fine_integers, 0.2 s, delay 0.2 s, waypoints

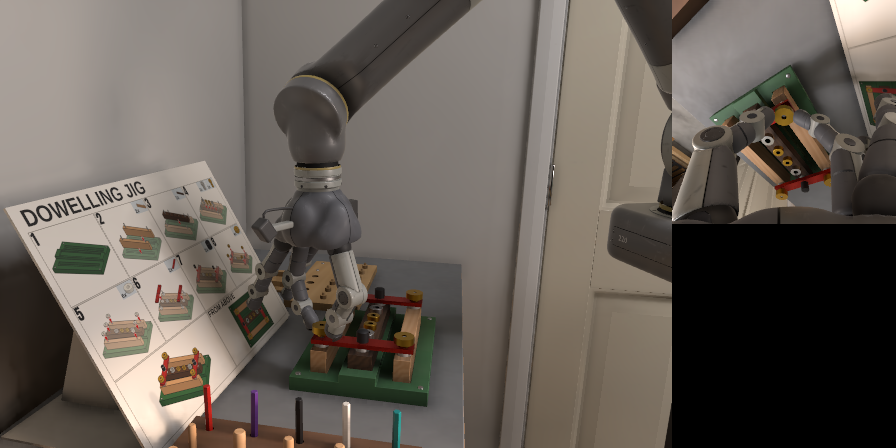R 616 -25 949, -3 1 -100, 53 -85 -3, 22, tips 0 -24 176, 30 112 167, 0 21 178, -30 110 168. Base. Camera 743 673 1243, -20 -95 -23, -98 20 2
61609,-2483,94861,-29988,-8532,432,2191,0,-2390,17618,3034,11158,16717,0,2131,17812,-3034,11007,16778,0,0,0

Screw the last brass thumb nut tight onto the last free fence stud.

61606,-2461,94807,-30855,5579,547,760,0,-2069,17524,3034,11125,16743,0,1606,17624,-3034,11041,16833,22,-3,-2
